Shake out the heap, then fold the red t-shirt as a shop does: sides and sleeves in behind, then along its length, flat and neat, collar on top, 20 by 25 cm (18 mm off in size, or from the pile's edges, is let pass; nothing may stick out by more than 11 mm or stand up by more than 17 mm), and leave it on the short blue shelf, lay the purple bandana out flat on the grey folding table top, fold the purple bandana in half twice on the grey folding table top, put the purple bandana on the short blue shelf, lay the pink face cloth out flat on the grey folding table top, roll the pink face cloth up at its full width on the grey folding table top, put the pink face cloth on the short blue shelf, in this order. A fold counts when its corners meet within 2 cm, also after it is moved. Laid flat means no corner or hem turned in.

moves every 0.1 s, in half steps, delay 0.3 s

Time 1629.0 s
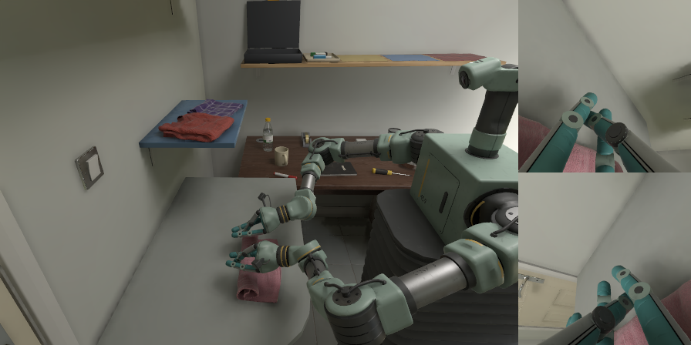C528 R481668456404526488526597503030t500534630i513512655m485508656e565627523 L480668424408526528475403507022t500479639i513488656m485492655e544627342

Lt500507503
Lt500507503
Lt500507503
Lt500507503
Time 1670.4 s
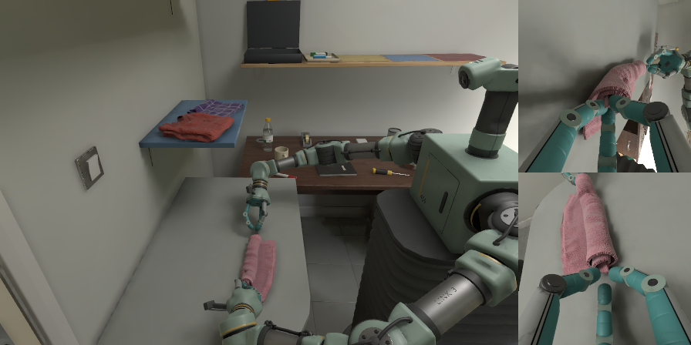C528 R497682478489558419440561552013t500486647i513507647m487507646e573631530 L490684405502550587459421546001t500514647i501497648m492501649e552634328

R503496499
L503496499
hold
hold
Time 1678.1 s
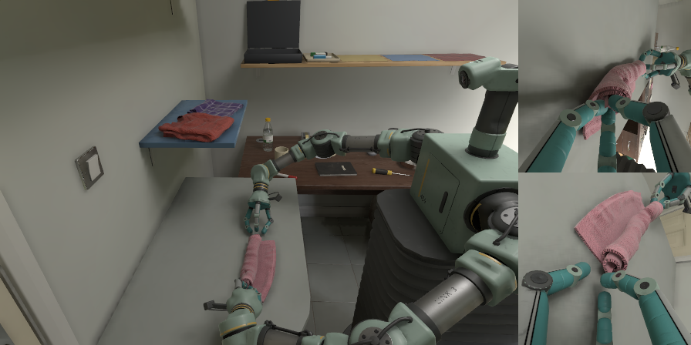C528 R498686477489556418410459484023t500472647i502502643m476514646e568621529 L490684405503550587459421546001t500514647i501497648m492501649e552634329

R502500480
R502498483
R502498483
R503496486
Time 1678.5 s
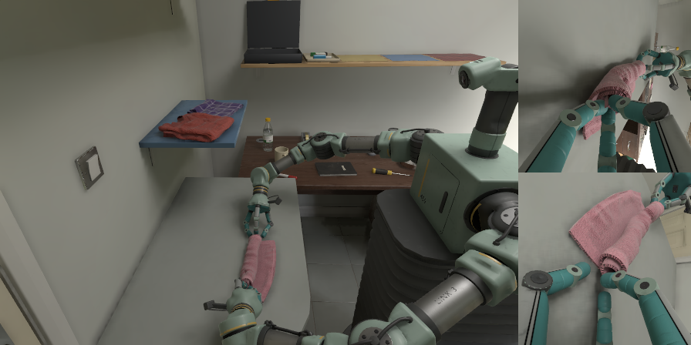C528 R497687474489556418410459484023t500472647i502502643m476514646e568622528 L490684405503550587459421546001t500514647i501497648m492501649e552634328

R502496488
hold
R502496496
hold
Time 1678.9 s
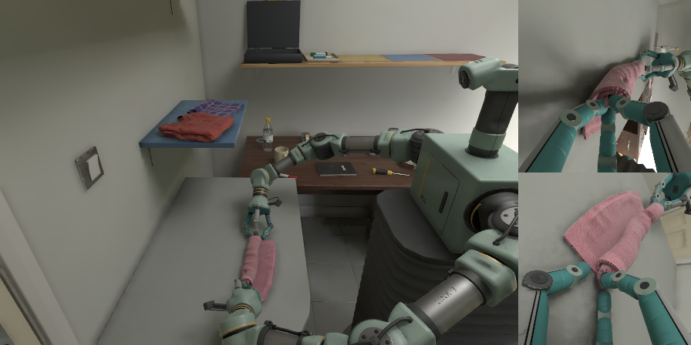C528 R497687471489556418410459484023t500472647i502501643m476514646e567622527 L490684405503550587459421546001t500514647i501497648m492501649e552634328

hold
Rt500506500i502501504m504498500
hold
Rt500506500i501500503m504498500
Rt500506500i497498501m504498500
Rt500506500i496498500m504498500
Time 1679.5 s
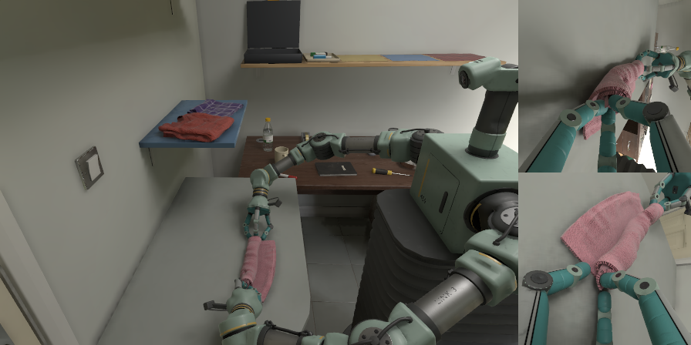C528 R497687470489556418410459484023t500472647i502502643m476514646e567622527 L490684405503550587459421546001t500514647i501497648m492501649e552634328

Rt500506500m504498500
Rt500506500m504498500
Rt500506499m504498500
R504498500t500506499m504497500
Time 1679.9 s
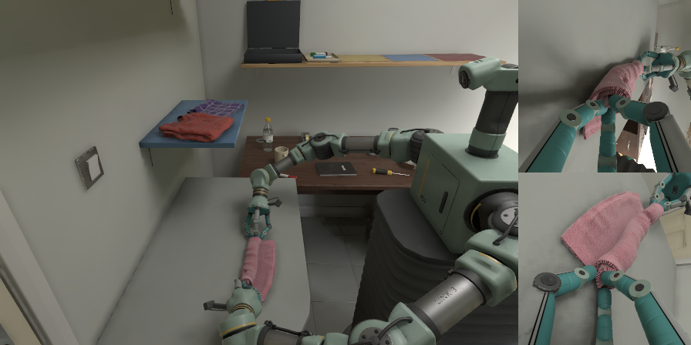C528 R497687470489556418410459484014t500480647i503502647m481511646e567622527 L490684405503550587459421546001t500514647i501497648m492501649e552634329

Rt500507499m504497500
Rm505497500
R503498499t500502499m505497500
Rm505497500
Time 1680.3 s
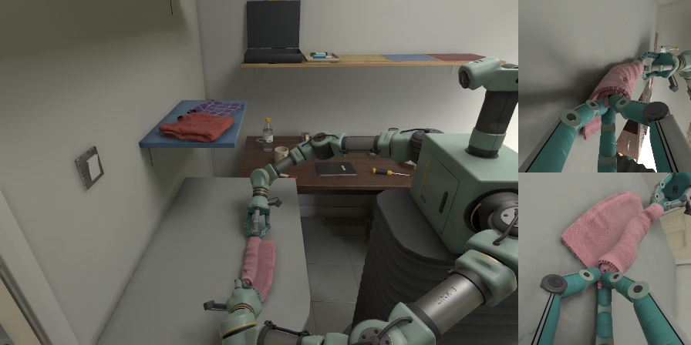C528 R497687470489556418410459484007t500486647i501502648m485509647e567622527 L490684405503550587459421546001t500514647i501497648m492501649e552634329

Rm506497499
Rm507496499
Rm508496499
Rm508496498
Rm509495498
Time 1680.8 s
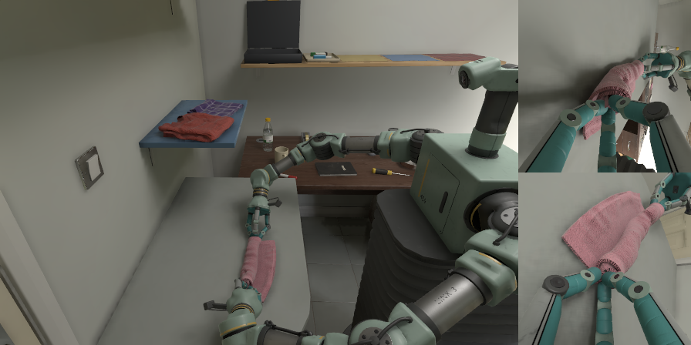C528 R497687471489556418410459484004t500487648i502503648m489506648e567622527 L490684405503550587459421546001t500514647i501497648m492501649e552634329

Rt500508496i490494494m512494493
Rt500514493i482490488m518490487
Rt500519490i477487482m524487482
hold
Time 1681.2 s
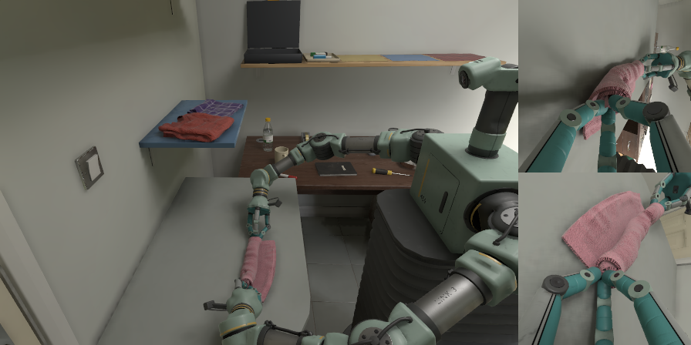C528 R497687471489556418410459484002t500486648i504502648m491504649e567622527 L490684405503550587459421546001t500514647i501497648m492501649e552634328

hold
R504494502502496505500i477487483
R504490502502494508500
R503486504502490513500
R503484504501490514500
R503484506501490514500
R504484505502492513500
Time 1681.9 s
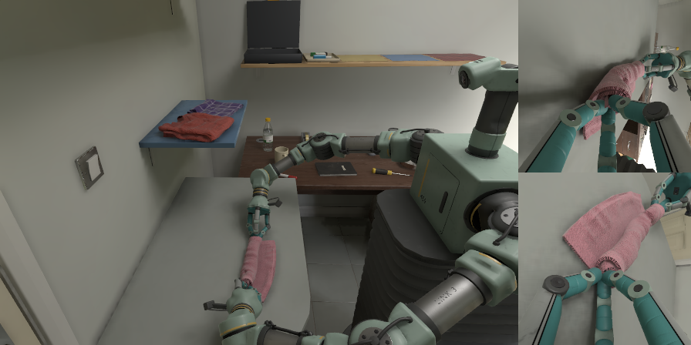C528 R497687471489556418411457482000t500488647i503502648m493503648e567622527 L490684405503550587459421546001t500514647i501497648m492501649e552634328

hold
hold
R503496499499498502500
hold
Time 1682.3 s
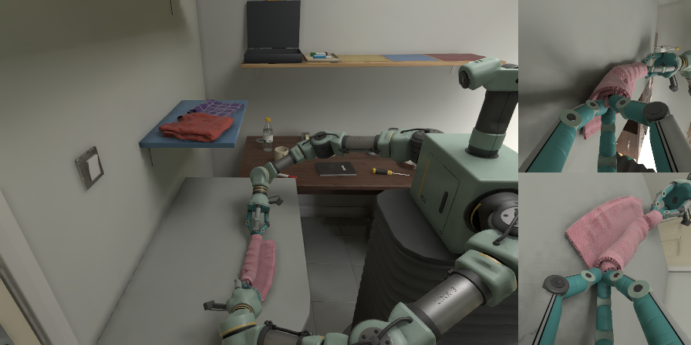C528 R497685472489556418416451478000t500488647i503502648m493503648e568621528 L490684405503550587459421546001t500514647i501497648m492501649e552634328

hold
hold
R505496498502496505500 L504496500499500502500
R505496498501492514500 L504496500500502504500
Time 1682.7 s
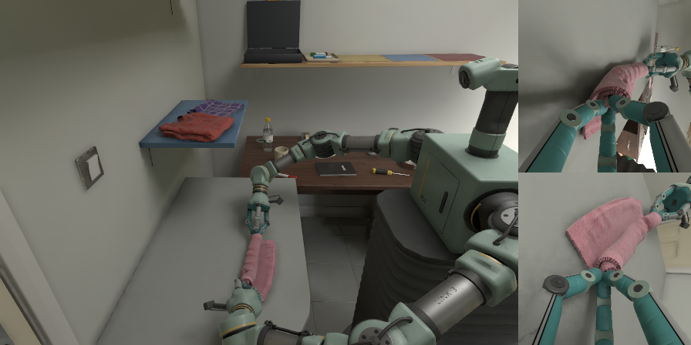C528 R497684472489556418418449476000t500488647i503502648m493503648e568621528 L490684405502550587459421546001t500514647i501497648m492501649e552634328

R505494498501486523500 L505496498501504507500
R505492498501480532500 L505496498501506510500
R505490498502476538500 L505496498501506510500
R505490498503474540500 L504496500500506512500
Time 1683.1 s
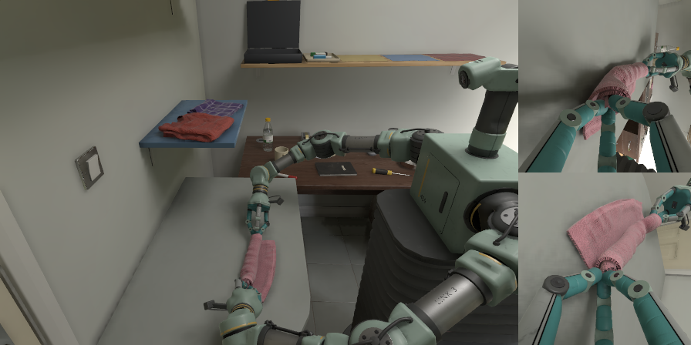C528 R497684472489556418419447474000t500488647i503502648m493503648e568621529 L490684405502550587460421547001t500514647i501497648m492501649e552633328

R505492498503474540500 L506496501500506512500
R507492499503474540500 L506496501502506513500
R506492501503474540500 L507496499503506511500
R504490500503474540500 L505496498503506511500
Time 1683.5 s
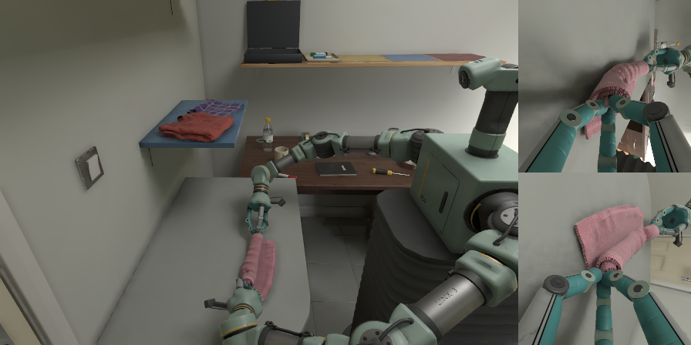C528 R498683472489555417433434466000t500488647i503502648m493503648e569622530 L490683404502549587465419547001t500514647i501497648m492501649e552634328

R504490500501476539500 L505496498501506510500
R505492498500476541500 L505496498500506512500
R507492499500476541500 L505496498500506512500
R505492498502474542500 L504496500502506513500
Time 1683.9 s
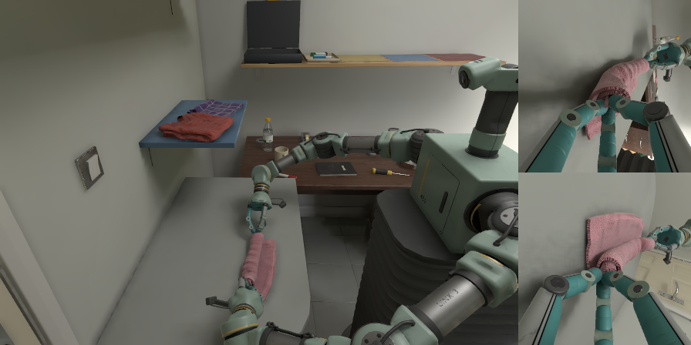C528 R498682472489553416459421455000t500488647i502502648m492503648e570623531 L491683405502548587473416547002t500514647i501497648m492501649e553634327

R505490498503476540500 L504496500503506511500
R505490498503476540500 L504496500503506511500
R505492498503476540500 L504496500501506510500
R504492500503476540500 L505496498500506512500
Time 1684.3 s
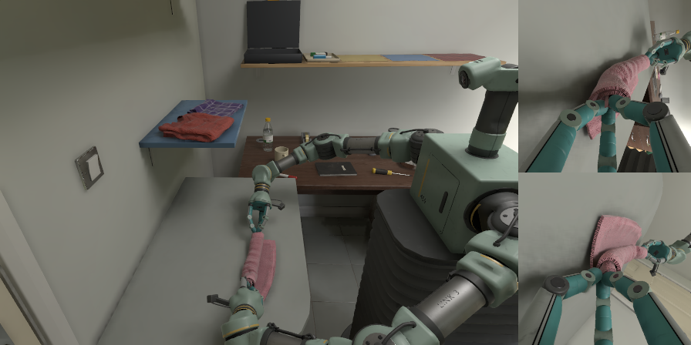C528 R499682472488551415482415451000t500488647i502502648m492502649e571624531 L491683404502548588479415548002t500514647i501497648m492501649e553635327

R504494500505476541500 L505496498500506512500
R505496498505476541500 L505496498502506513500
R505494498505476541500 L504496500502506513500
R505496498505476541500 L507496499502506513500
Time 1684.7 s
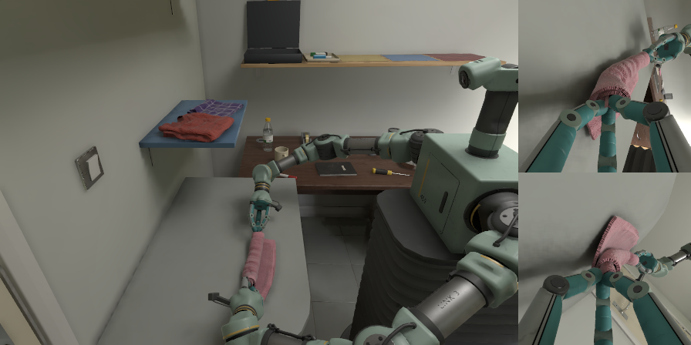C528 R499680472488550414514415449000t500488647i502502648m491502649e572626532 L491683405503547588487413547002t500514647i501497648m492501649e553635327

R504494500505476541500 L507496499500506512500
R505496498503476540500 L507496499501506510500
R507496499503478540500 L504496500500506512500
R505496498505478541500 L504498500500506512500
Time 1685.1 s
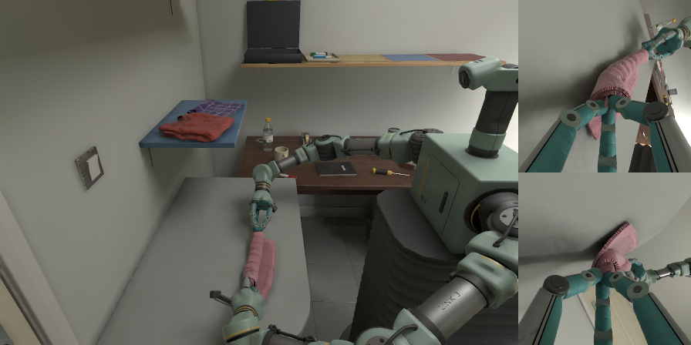C528 R499680472488550414540423450000t500488647i501502648m491502649e572627532 L492683405502546589495412546002t500514647i500497648m491501649e554636326

R504496500505478541500 L504496500500506512500
R505494498504476543500 L505496498500506512500
R505496498505476541500 L505496498502506513500
R505496498505476541500 L505496498502506513500
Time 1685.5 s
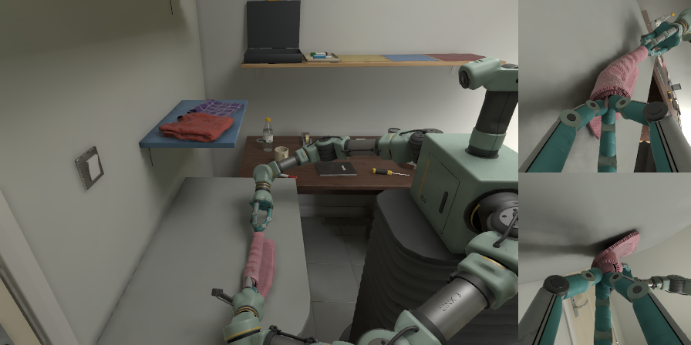C528 R500680472488549413561435455000t500488647i501502648m491502649e573628533 L492683404502546589502411546002t500514647i500497647m491501649e554636326

R505496498505478541500 L504496500500506512500
R505498498505478541500 L506496501500506512500
R507500499505478541500 L506498501500506512500
R504500500505476541500 L507498499500506512500
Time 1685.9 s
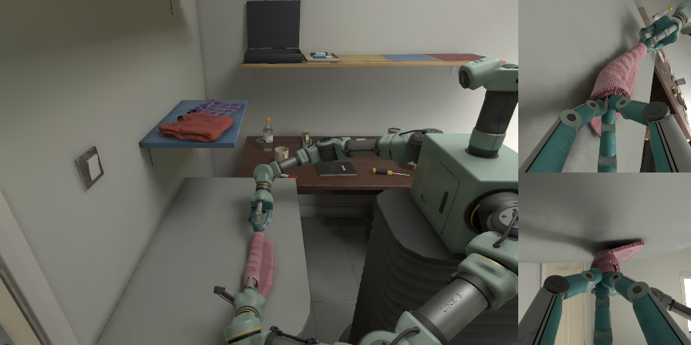C528 R500680472488549413582456464000t500488647i501502647m491502649e574629533 L493683404502546589510411545002t500514647i500497647m491501649e555637326

R505500498503476540500 L505498498500506512500
R505498498505476541500 L505496498500506512500
R505498498504478543500 L504496500500506512500
R505498498504478543500 L504496500500506512500
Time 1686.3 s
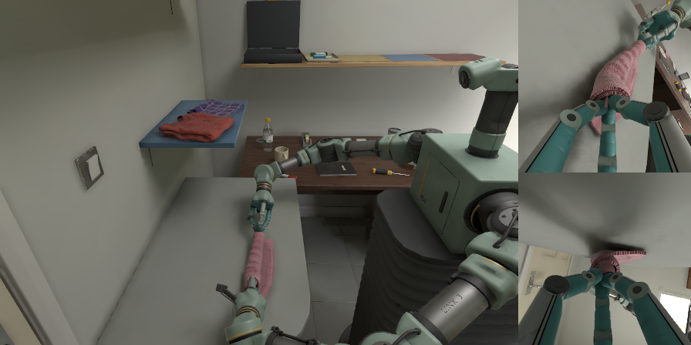C528 R501680472488548413594478475000t500488647i500502647m490502649e575630533 L493683404502545589518412544002t500514647i500497647m491501649e555637325

R505500498504478543500 L506496501500506512500
R505498498503478540500 L507496499500506512500
R504498500504482534500
R504498500504486527500 L504498497501504507500
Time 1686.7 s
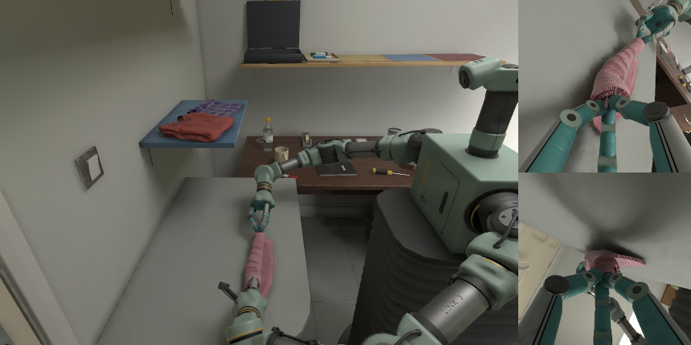C528 R501680472488547413599503488000t500488647i500502647m490502649e575632533 L493683404502545589525414543002t500514647i500497647m491501649e555637325

R503498499502492517500 L503498499
hold
hold
hold
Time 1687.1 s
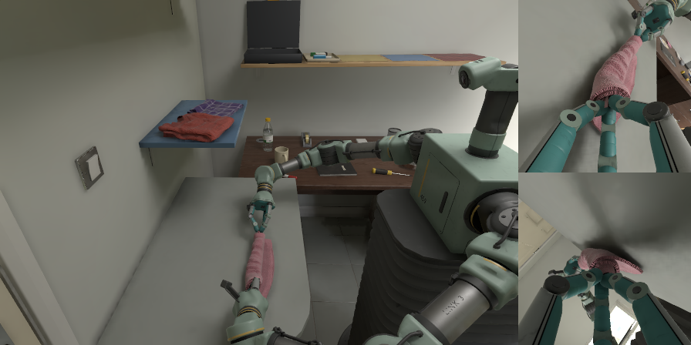C528 R501681472488547412597524500000t500488647i500502647m490501649e576633533 L494683404503545589531415542002t500514647i500497647m491501649e556638325

R504496500502496505500 L503496499499500502500
R505496498502492513500 L504496500499502506500
R507496499504486525500 L505496498498504508500
R507498499505482532500 L505498498499506511500
R507500499507480538500 L507498499500506513500
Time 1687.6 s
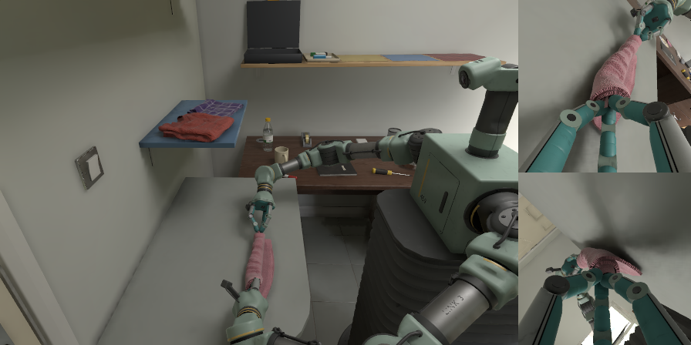C528 R501681472488547412596528502000t500489647i500502647m490501649e576633533 L494683404503545589532415542002t500514647i500497647m491501649e556638325

R507500499506478540500e497500496 L507498499499508515500
R508500498506478540500 L507498499499508515500
R510498499506478540500 L505496498500508513500
R510500499506480540500 L507496499500506513500
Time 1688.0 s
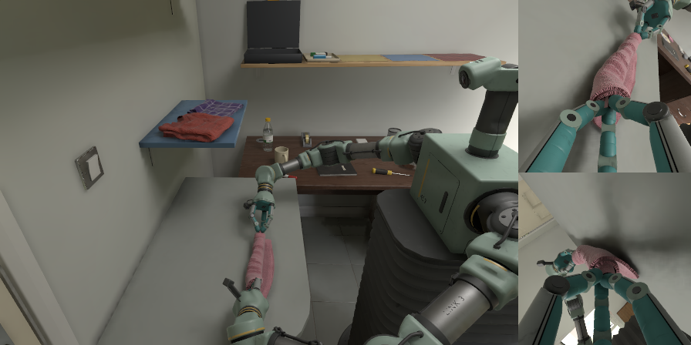C528 R502681472488547413590543511000t500489647i499502647m489501649e577633533 L494683404503546589538418542002t500514647i500496647m491501649e556638324

R509500500506480540500 L507496499500506513500
R507500499506478540500 L507498499499506515500
R507498499506478540500 L507498499499508515500
R507500499506478540500 L507498499499508515500
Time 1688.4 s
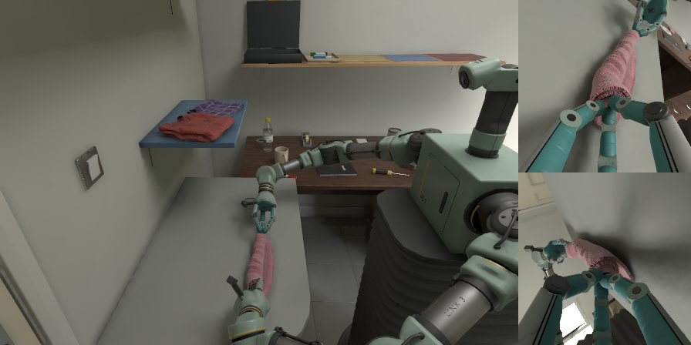C528 R503681471489548413575561524001t500489647i499502647m489501649e577633534 L495683404503547588547421540002t500514647i500496647m491501649e556638324

R509500500506478540500 L507498499500508513500
R509500500506478540500 L507496499500508513500
R510500499506478540500 L507496499500508513500
R508500498506478540500 L507496499500508513500
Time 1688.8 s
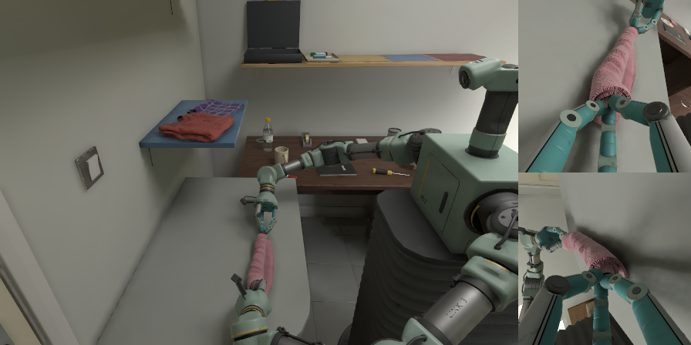C528 R504682472488548413556576535001t500489647i499503647m489501649e578634534 L496683404502548588555426539002t500514647i500496647m491502649e557638323

R508498498506478540500 L507498499498508512500
R507498499507478538500 L505498498498506512500
R507500499509478537500i483486485 L505498498496506511500
R507502499511478538500 L505498498496506511500
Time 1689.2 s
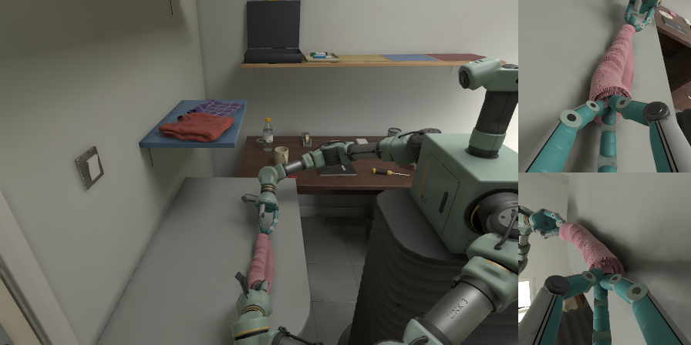C528 R505682472488549413535584542001t500489647i498503647m489501649e579635535 L496683404503548588561430537002t500514647i500496647m491502649e557638322

R508502498511478538500 L507498499496506511500
R510502499509478537500 L507498499496506511500
R510500499509478537500 L507498499496506511500
R509500500509478537500 L505500498496508511500
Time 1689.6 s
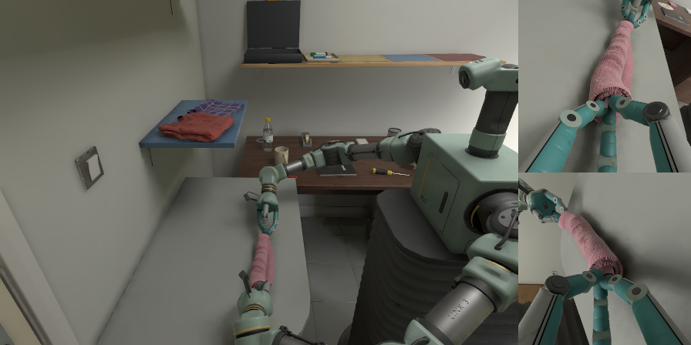C528 R506683472489550414507586550002t500489647i498503646m488500649e580636535 L497683404503550587568436535002t500514647i500496647m491502649e558638321

R507500499511476538500 L505498498496508511500
R507502499509476537500 L505498498496508511500
R508500498510476535500 L506498501496506511500
R508500498509480530500 L507498499497504510500
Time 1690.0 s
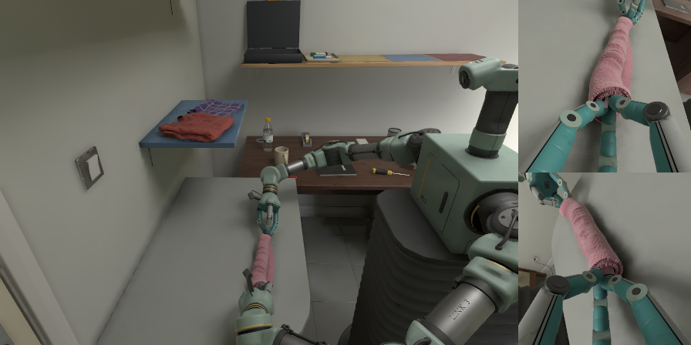C528 R507684471488553416481582554002t500489647i497503646m488500649e581636536 L498684404502552585574441534002t500514647i500496647m491502649e558637321

R507498499507484524500 L506498501498504508500
R504498500
L503498499
hold
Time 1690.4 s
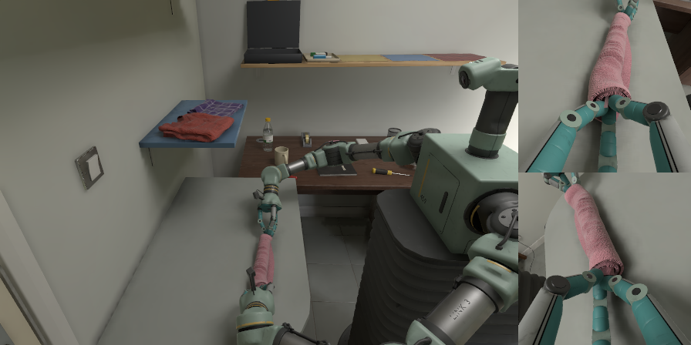C528 R508684471489555418458572555002t500489647i497503646m488500649e582636537 L498684404502554584578447532002t500514647i500496647m491502649e558637320

hold
hold
hold
hold
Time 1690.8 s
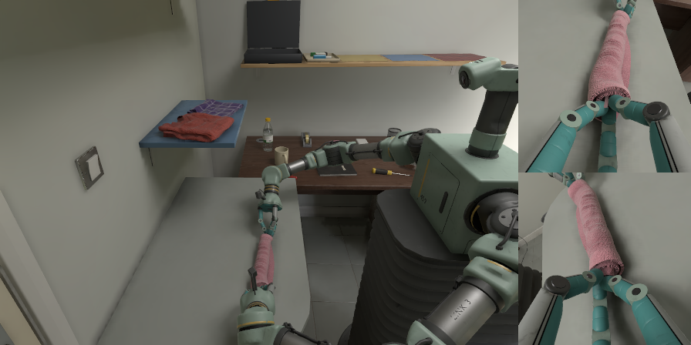C528 R508685472489556418452569554002t500489647i497503646m488500649e582636537 L499684403502554584580449531002t500514647i500496647m491502649e558637320

R501498498
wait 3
R504496500502494508500 L504498500500504504500
R504496500503488515500 L504498500497508510500
R507496499507482524500 L506498501498512517500
R507498499509478530500 L509498500497514521500
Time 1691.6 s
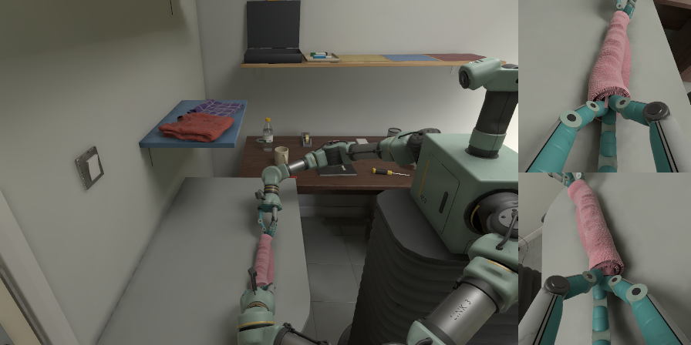C528 R508685471489556418452569554002t500489647i497503646m488500649e582636537 L499684403502554584580448531002t500514647i500496647m491502649e558637320

R510498499510476533500 L512498500497516526500
R510498499510476533500 L511498497497516526500
R510498499510480528500 L508498498496516523500
R507498499508484523500 L507498499498512517500
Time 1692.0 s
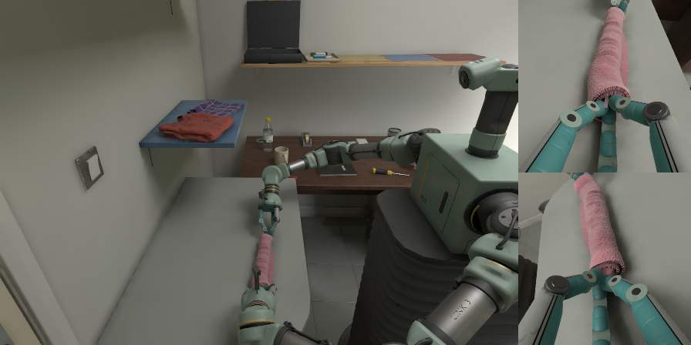C528 R509685472489557419440561551003t500489647i496503646m487499649e582636537 L499684404503555583585455527002t500514647i499496647m491502649e558637320

R504498500504490514500
hold
hold
hold
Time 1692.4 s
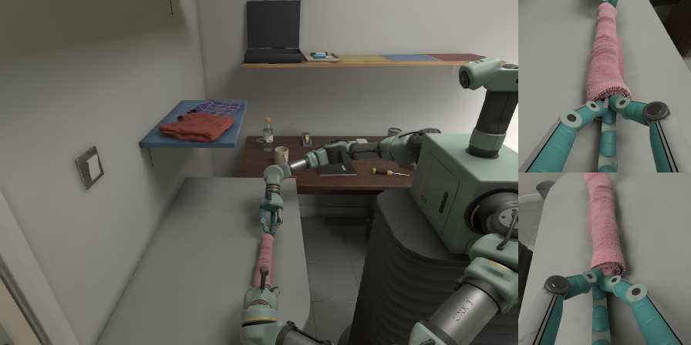C528 R510685471489560421423546545003t500490647i496503645m487499649e583635538 L501684403503557582593468519002t500514647i499496647m491502649e559637319

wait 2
Ri485487486m527489482 Lm527511481
Rt500512493i491491490m522492486 Lt500487494i488511489m521508486
Rt500503497i504499497m510499493 Lt500494497i501503496m508500493
Rt500497500i515505502m500505497 Lt500500499i512497500m497494497
Rt500495501i517506503m499505498 Lt500501500i513496500m496493497
Ri516505503m499506499 Lt500502501i513497501m496493498
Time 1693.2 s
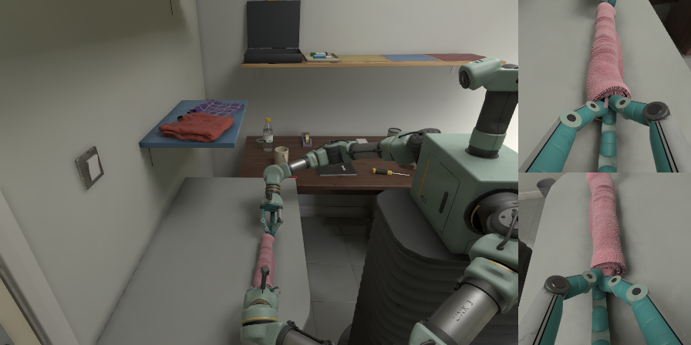C528 R510685472489560421422545544003t500490647i496502645m487499649e583635538 L501684403502557582593469519002t500514647i499496647m491502649e559637319

Ri507502501m499505500 Li507498501m498495500
Li502500501m499498501
Ri500499500 Lm500500501
Rt500501499i499499500
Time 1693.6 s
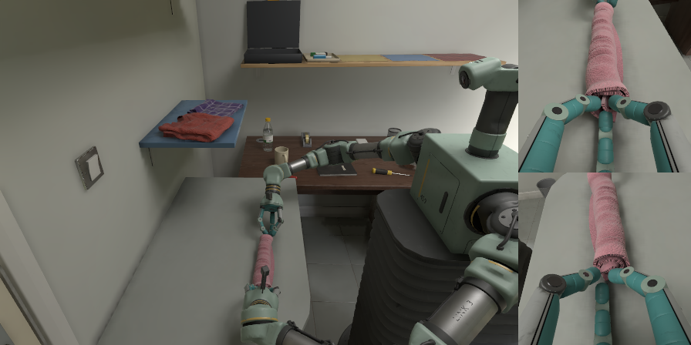C528 R510685472489560421422545544012t500486647i511508646m487504646e583635538 L501684403502557582593469519011t500514646i511493646m488495646e559637319

R503496499
R504496500 L502496496
R504496502 L503496495
R503496506 L502496492
R503496511 L501494489
R503494515 L501494485
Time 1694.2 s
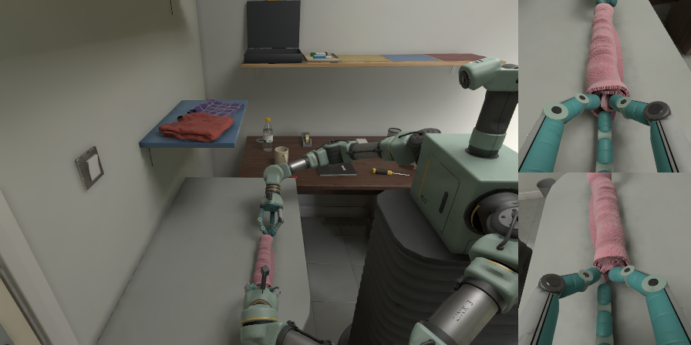C528 R510685472489560421422545544013t500486646i513507646m487507646e583635538 L501684403503557582593469519014t500515647i513493647m487493647e559637319

R504492518 L500494479
R505492521 L501492478
R504490523 L501492478
R504490523 L502488476
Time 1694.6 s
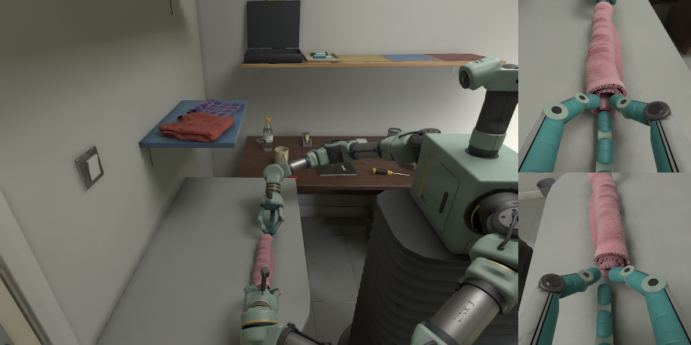C528 R510685474489560421422544544013t500486646i512507646m487507646e584635539 L500684401502557582593469519014t500515647i513493647m487493647e559636318

R503486524 L500488475
R505484523 L501484473
R504482525 L500482475
R505480521 L501478478
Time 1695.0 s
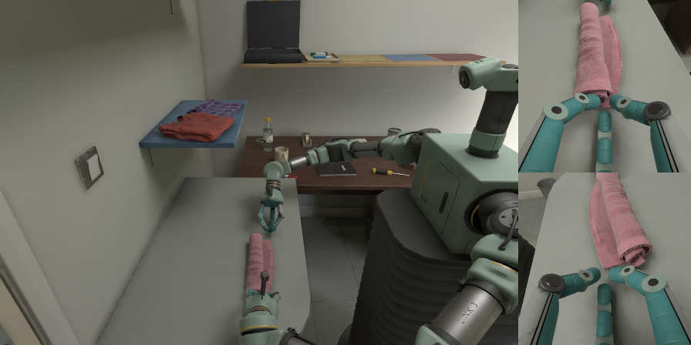C528 R510684477489560421422544544013t500486646i512507646m487507646e584634540 L500683398502557582593469519014t500515647i513493647m487493647e560635316

R505478516 L501478482
R503482511 L501482489
hold
hold
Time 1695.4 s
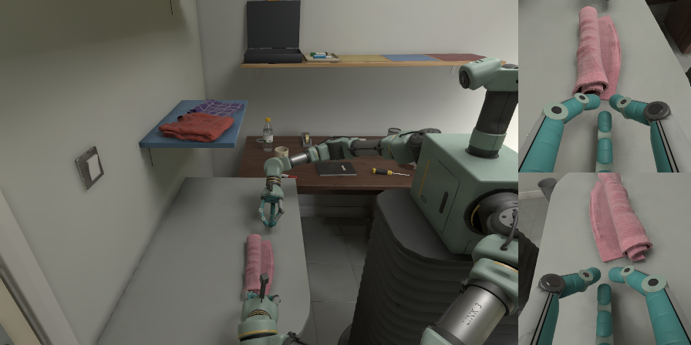C528 R511681481489560421422544544013t500486646i512507646m487507646e586632542 L500680393502557582593469519014t500515647i513493647m487493647e561634314

hold
L503498499
hold
hold
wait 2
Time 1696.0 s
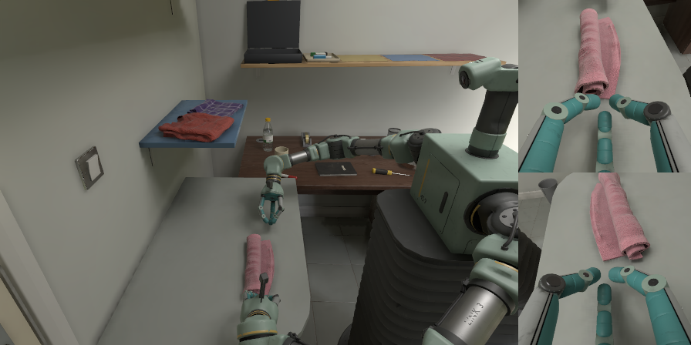C528 R511680483489560421422545544013t500486646i512507646m487507646e586631542 L500679392502557582593469519014t500515647i513493647m487493647e561633313

L500498500
hold
hold
L503498499
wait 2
R499490497503504499500 L502490501497494496500
R495482497505512496500 L499482502495486493500
R490470497507520492500 L495472504493476487500
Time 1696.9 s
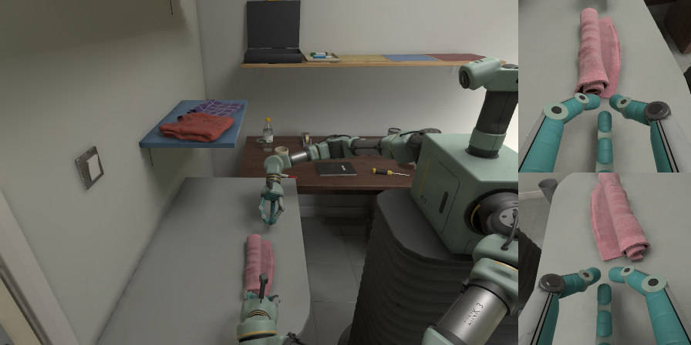C528 R511680483489560421422545544013t500486646i512507646m487507646e586631542 L499679392502557582593469519014t500515647i513493647m487493647e561633313

R486464497507528488500 L493464505492468482500
R483460493508532486500 L492462507489462478500
R481460492509534484500 L491460509487458477500
R481460492509534484500 L490462510487458477500e489458494
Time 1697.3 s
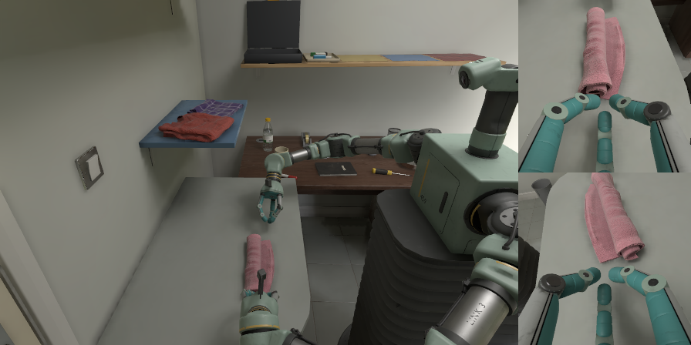C528 R509677482485562423427545551013t500486646i512507646m487507646e586630543 L499677393498560580590465528014t500515647i513493647m487493647e561631312

R482464490509534484500e486466501 L489464512490458476500e487456500
R481468489509534484500 L489468512490458476500e484460505
R482470488509532484500 L490472515490458476500
R482476488509532484500 L490476515488460475500
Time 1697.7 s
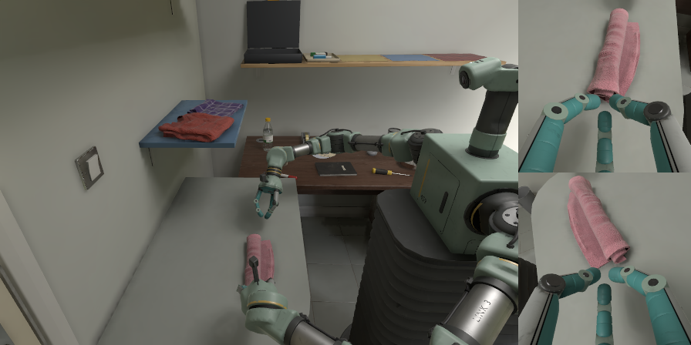C528 R506671482477568430443549566013t500486646i512507646m487507646e587626545 L496671394488566574575457550014t500515647i513493647m487493647e561625309

R483480486509534484500 L490482515490460476500
R482488488507536483500 L490486515492458477500
R483492489502538483500 L492492514495458477500
R486494488499540481500 L492494514498458478500
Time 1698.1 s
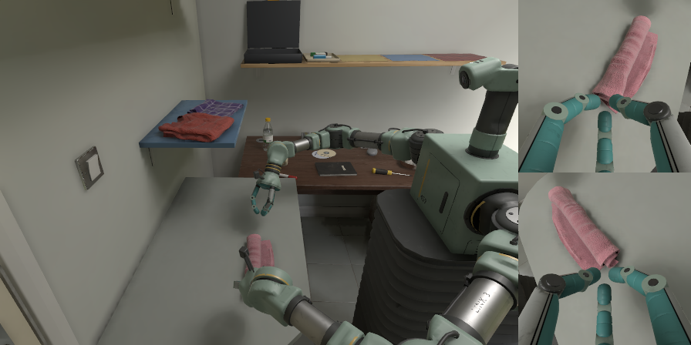C528 R502667480471573439461550578013t500486646i512507646m487507646e584620545 L494667396481573566555452568014t500515647i513493647m487493647e558619310

R488496489495542479500 L493498512501458478500
R489496487494542478500 L493496512501456478500
R489496487494542478500 L495496513504456477500
R489496487494542478500 L494496515504456477500
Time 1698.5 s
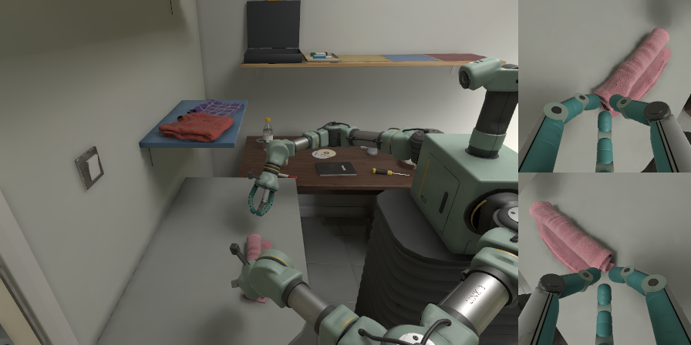C528 R499666478466578447484551584013t500486646i512507646m487507646e582618543 L492666398476577559530448580014t500515647i513493647m487493647e556615313

R488498484494544478500 L494498515503456479500
R488498484494544478500 L491498516503456479500
R489498483495544479500 L493498517503458479500
R488498484495544479500 L491498516503458479500
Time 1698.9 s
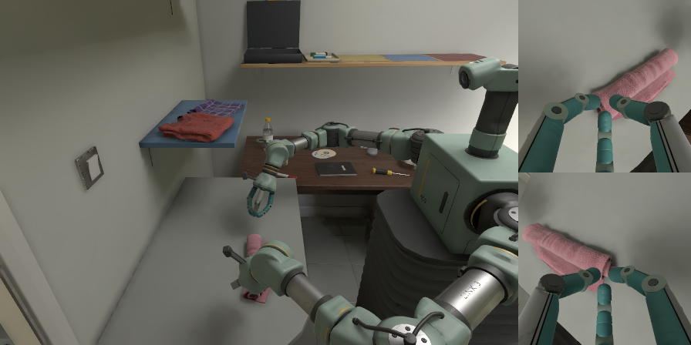C528 R496666477464580452512555583013t500486646i512507646m487507646e579617541 L490666401472580553502445584014t500515647i513493647m487493647e554614315

R487498482494542478500 L493498517503458479500
R487498482494544478500 L492498519503456479500
R488498480494542478500 L494498519504456477500
R488498480495544479500 L494498519504456477500
